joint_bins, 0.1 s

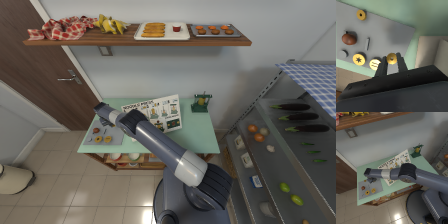R joints -55 84 23 -3 65 -158, 475 573 109, 13 9 -99, 56 -83 0, 27. Torso joints 590. Base. Head 0 52. Camera 17 156 848, 62 0 -79, 0 -100 0

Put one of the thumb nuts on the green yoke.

128 120 130 128 134 128 0 128 128 128 128 128 128
